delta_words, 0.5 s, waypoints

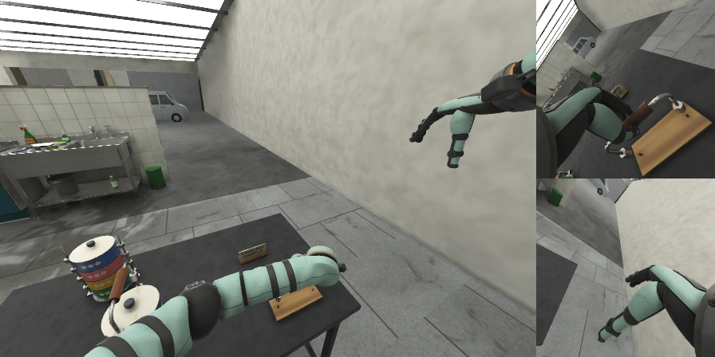R 317 97 336, 0 98 21, 2 -21 98, 81, tips 13 -10 103, 18 89 104, 3 90 105. L 99 555 405, -1 100 3, 42 4 -91, 15, tips 13 -24 104, 20 -51 106, 5 -51 105. Base. Camera 695, 0 43 90, 100 1 0

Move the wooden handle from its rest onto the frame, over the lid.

R right 0t500500500i500500500m500500500 L left 106 up 115 away 87 tipnear 1 tipright 1 close 14t502479493i498512496m500509496 B500500500
